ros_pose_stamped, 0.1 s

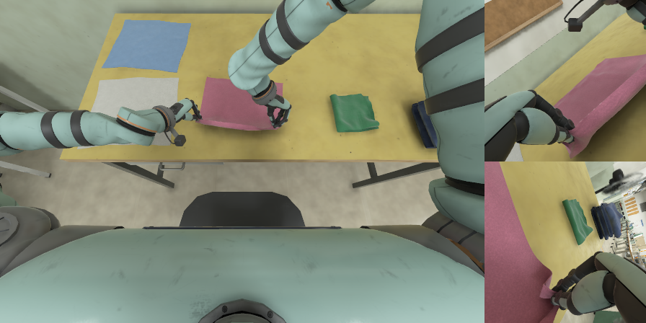R 406 -105 871, -32 0 -95, 16 -99 -5, 0, tips 14 36 104, 19 45 106, 3 36 102. L 423 142 872, 16 -27 -95, -93 29 -24, 0, tips 8 -41 104, 19 -40 105, 3 -46 107. Base. Head 0 63. Camera 127 1 1323, 32 0 -95, 0 -100 0
right_pose: {position: {x: 0.4064, y: -0.1054, z: 0.8709}, orientation: {x: -0.983, y: -0.081, z: 0.162, w: 0.012}}
right_gripper: {position: 0.0000}
right_thumb: {thumb_x: 0.0143, thumb_y: 0.0359, thumb_z: 0.1042}
right_index: {index_x: 0.0190, index_y: 0.0445, index_z: 0.1062}
right_middle: {middle_x: 0.0034, middle_y: 0.0357, middle_z: 0.1020}
left_pose: {position: {x: 0.4233, y: 0.1419, z: 0.8718}, orientation: {x: 0.576, y: -0.802, z: 0.159, w: 0.017}}
left_gripper: {position: 0.0000}
left_thumb: {thumb_x: 0.0085, thumb_y: -0.0411, thumb_z: 0.1037}
left_index: {index_x: 0.0185, index_y: -0.0397, index_z: 0.1047}
left_middle: {middle_x: 0.0029, middle_y: -0.0458, middle_z: 0.1066}
base: {forward: 0.0000, left: 0.0000, turn_left: 0.000}
head: {pan: -0.001, tilt: 1.100}

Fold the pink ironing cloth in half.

right_pose: {position: {x: 0.3899, y: -0.1043, z: 0.8518}, orientation: {x: -0.982, y: -0.072, z: 0.175, w: 0.014}}
right_gripper: {position: 0.0003}
right_thumb: {thumb_x: 0.0174, thumb_y: 0.0682, thumb_z: 0.0843}
right_index: {index_x: 0.0146, index_y: 0.0186, index_z: 0.0919}
right_middle: {middle_x: 0.0042, middle_y: 0.0312, middle_z: 0.0984}
left_pose: {position: {x: 0.4101, y: 0.1440, z: 0.8523}, orientation: {x: 0.576, y: -0.802, z: 0.158, w: 0.017}}
left_thumb: {thumb_x: 0.0186, thumb_y: -0.0750, thumb_z: 0.0832}
left_index: {index_x: 0.0141, index_y: -0.0177, index_z: 0.0917}
left_middle: {middle_x: 0.0044, middle_y: -0.0300, middle_z: 0.0979}
base: {forward: -0.0001, left: -0.0001, turn_left: 0.000}
head: {pan: -0.002, tilt: 1.099}
